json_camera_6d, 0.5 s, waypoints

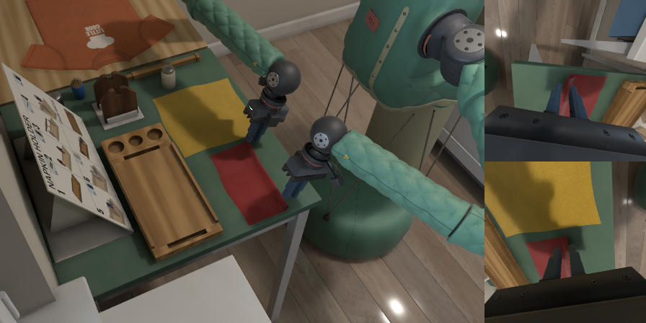R 30 -68 1468, -36 70 62, 82 -7 57, 16. L 124 81 1353, -37 69 62, -82 7 -57, 16. Base. Camera 1129, 6 -63 -77
{"right": {"position": [0.030, -0.068, 1.468], "rotation": [-0.441, -0.712, 0.547, 0.821, -0.074, 0.566], "gripper": 0.016}, "left": {"position": [0.124, 0.081, 1.353], "rotation": [0.436, 0.718, -0.543, -0.821, 0.070, -0.567], "gripper": 0.016}, "base": [0.000, 0.000, 0.000]}

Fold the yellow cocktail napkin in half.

{"right": {"position": [-0.009, -0.144, 1.479], "rotation": [-0.433, -0.715, 0.548, 0.866, -0.161, 0.474], "gripper": 0.016}, "left": {"position": [0.084, 0.006, 1.363], "rotation": [0.436, 0.716, -0.546, -0.864, 0.164, -0.476], "gripper": 0.016}, "base": [0.000, 0.001, 0.000]}
